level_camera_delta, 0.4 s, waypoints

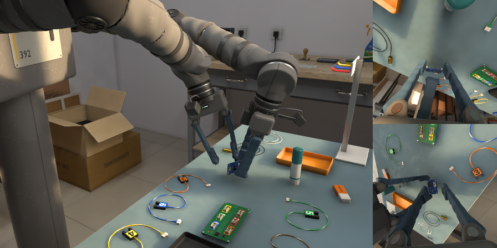R 95 355 733, 35 93 -13, -93 36 11, 36. L 141 380 727, -25 96 11, -15 8 -99, 48. Camera 1223, 0 34 94, 100 1 0

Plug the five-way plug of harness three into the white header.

R463508473508447537482 L498518500491503500491
